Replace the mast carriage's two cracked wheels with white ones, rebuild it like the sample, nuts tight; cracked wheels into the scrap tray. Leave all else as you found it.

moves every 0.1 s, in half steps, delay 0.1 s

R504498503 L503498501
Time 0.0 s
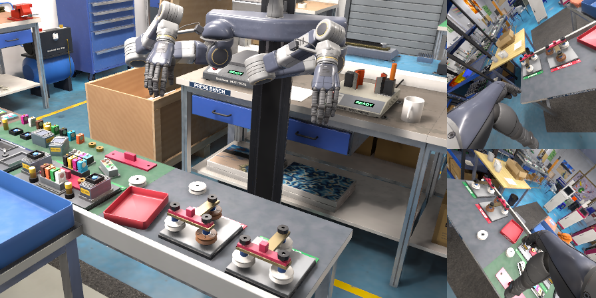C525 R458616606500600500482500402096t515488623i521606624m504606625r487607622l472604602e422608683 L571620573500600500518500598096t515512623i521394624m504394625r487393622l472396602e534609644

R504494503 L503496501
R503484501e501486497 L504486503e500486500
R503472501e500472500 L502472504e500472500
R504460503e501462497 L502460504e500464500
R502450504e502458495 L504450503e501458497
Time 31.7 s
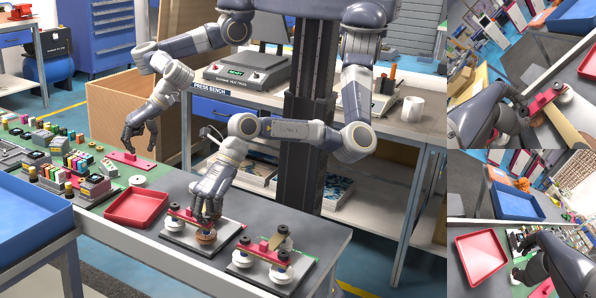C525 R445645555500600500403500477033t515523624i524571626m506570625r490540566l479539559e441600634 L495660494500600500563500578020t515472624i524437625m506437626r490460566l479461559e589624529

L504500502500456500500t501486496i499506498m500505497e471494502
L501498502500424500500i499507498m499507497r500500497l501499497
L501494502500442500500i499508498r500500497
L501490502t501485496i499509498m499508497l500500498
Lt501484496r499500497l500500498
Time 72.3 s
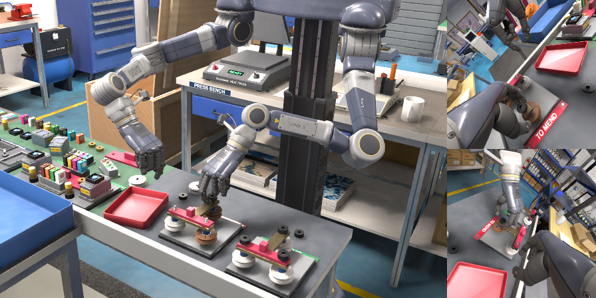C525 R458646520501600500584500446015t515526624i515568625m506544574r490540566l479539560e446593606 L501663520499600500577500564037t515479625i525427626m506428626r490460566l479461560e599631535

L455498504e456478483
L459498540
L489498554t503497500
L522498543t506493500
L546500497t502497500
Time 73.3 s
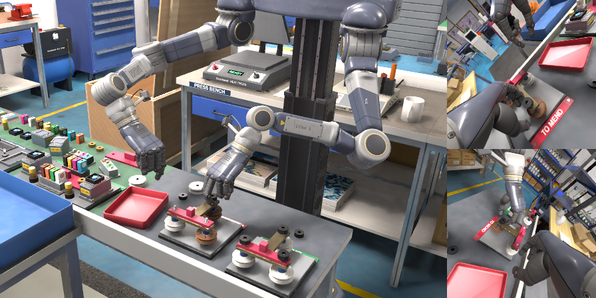C525 R458646520500600500584500446015t515526624i515568625m506544574r490540566l479539560e447593606 L503663519500600500577500564033t515477625i524427626m506429625r490460566l479461560e601631535

Li499505499
hold
L491498494i500506499
L472498482
L458498493i500502500
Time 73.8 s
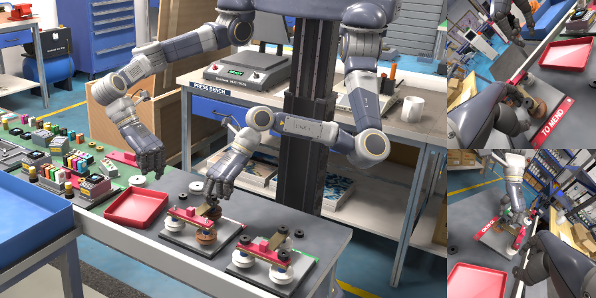C525 R458646520500600500584500446015t515526624i515568625m506544574r490540566l479539560e447593606 L501663518500600500577500564031t515477625i523431625m506429625r490460566l479461560e598629533

L455500526i500498501
L473500548i500497501
L504498552t507494499
L535500523t505495499e530514510
L552500474t501499500e549506502
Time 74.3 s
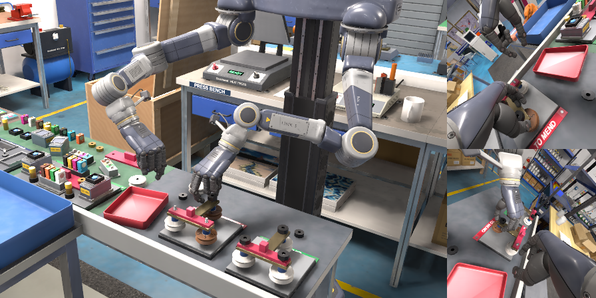C525 R458646520501600500584500446015t515526624i515568625m506544574r490540566l479539560e447593606 L497663525500600500577500564032t515476624i524430626m507428625r490460566l479461560e595630535

L536500449
L497500454
L466498484
L455498526
L472498549
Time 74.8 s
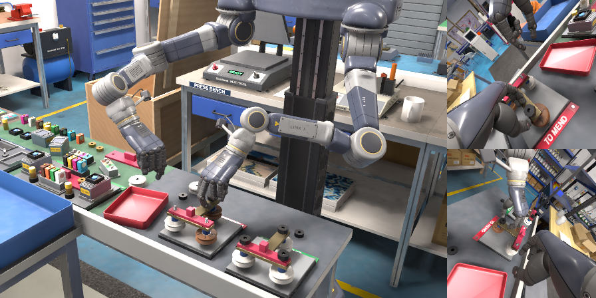C525 R458646519500600500584500446015t515526624i515568625m506544574r490540566l479539560e447593606 L496663519500600500577499564037t510482625i524429626m506429625r490460566l479461560e593628533

L504498554t506495500e501510509
L535500523
L554500473
L536500449
L497500454
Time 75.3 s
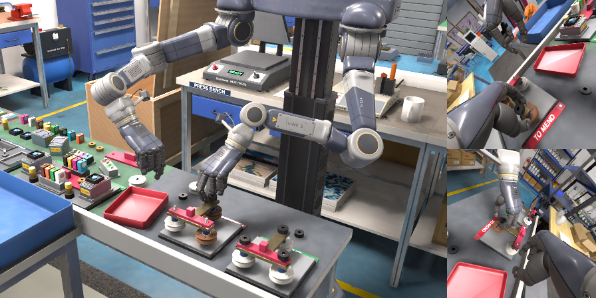C525 R458646520500600500584500446015t515526624i515568625m506544574r490540566l479539560e447593606 L501663520500600500577500564034t515477625i524427626m506429625r490460566l479461560e599631535

L464498485
L452498525e453484489
L472498549e471496499
L505498553e502512511
L537500522e529516512
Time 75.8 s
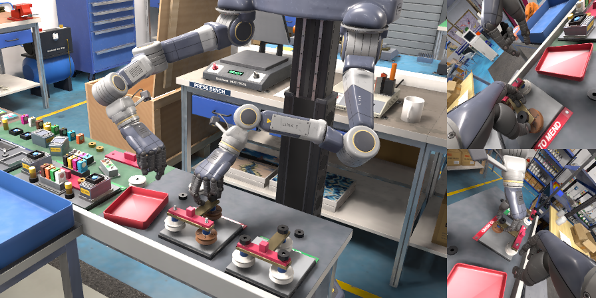C525 R458646520500600500584500446015t515526624i515568625m506544574r490540566l479539560e447593606 L494663524500600500577500564034t514479625i524429626m506429625r490460566l479461560e593629534

L552500474e548510508
L535500450e531496497
L497500454e495484484
L466500484
L454498524
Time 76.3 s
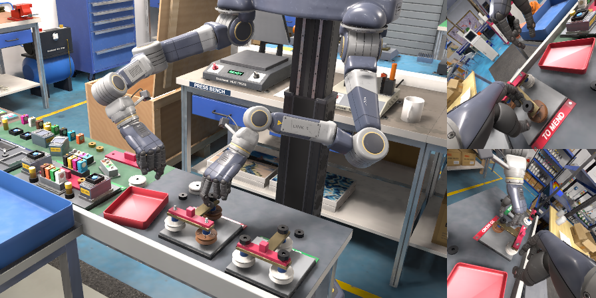C525 R458646520500600500584500446015t515526624i515568625m506544574r490540566l479539560e447593606 L499663517500600500577500564032t515477625i524429626m506429625r490460566l479461560e596628532

L472498549
L505498553
L536500520t503495499
L551498473t500499500e549506502
L535498450m500501500
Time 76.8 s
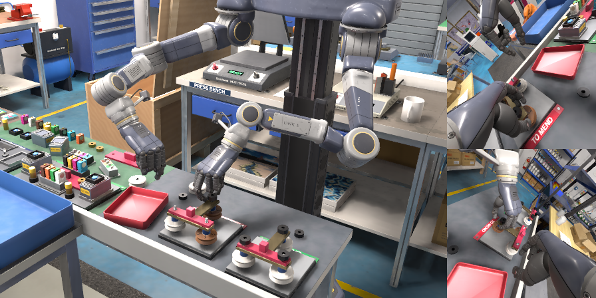C525 R458646520500600500584500446015t515526624i515568625m506544574r490540566l479539560e447593606 L500663523499600500577500564034t516476624i524427626m506427626r490460566l479461560e598630535

L497500457m500503500
L464500487
L453498527
L472498549
L504498552t505494500m500499500e501510509
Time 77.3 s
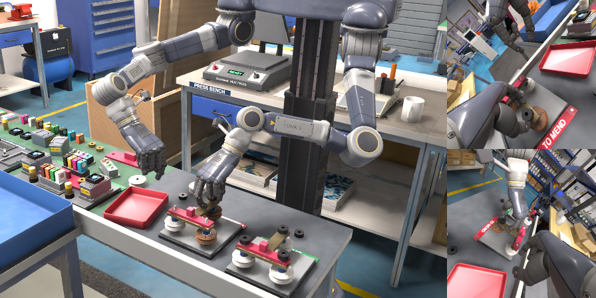C525 R458646520500600500584500446015t515526624i515568625m506544574r490540566l479539560e447593606 L495663521500600501577500563037t512482625i524429626m506430626r490460566l479461560e592628533

L537500522e531512509
L554498473e548508505
L535498450e532498494
L494500457m500503499e492486484
L464500487e464482485
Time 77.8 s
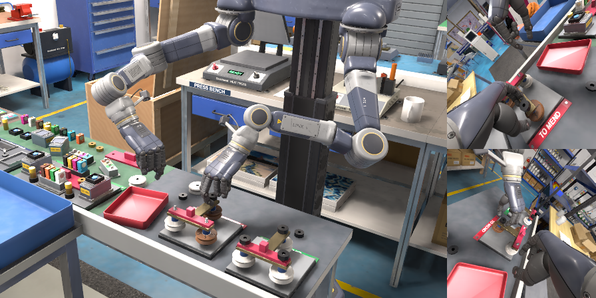C525 R458646520500600500584500446015t515526624i515568625m506544574r490540566l479539560e447593606 L501663519500600500577500564033t515477625i524429626m506428626r490460566l479461560e598629533

L453498527
L473498548
L506498548t503494499
L536500520
L554500473e547508503
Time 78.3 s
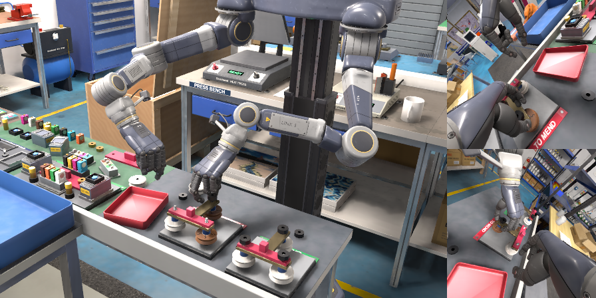C525 R458646520500600500584500446015t515526624i515568625m506544574r490540566l479539560e447593606 L497663525500600500577500564033t515477624i524429626m507428625r490460566l479461560e595630535

L535496462
L497494488
L475492509
hold
hold
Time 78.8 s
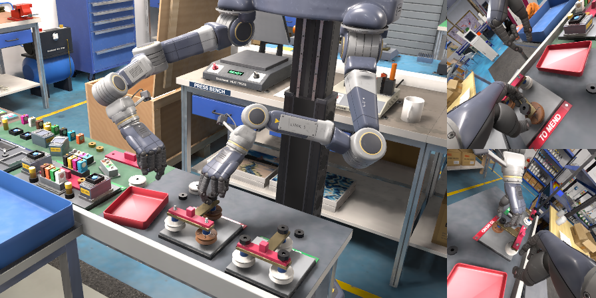C525 R458646520500600500584500446015t515526624i515568625m506544574r490540566l479539560e447593606 L498662521500600500577500564032t515476624i524429626m507429625r490460566l479461560e596629533

hold
hold
hold
Lt500497500i500505500m500504500
Lt500496500i500506500m500505500
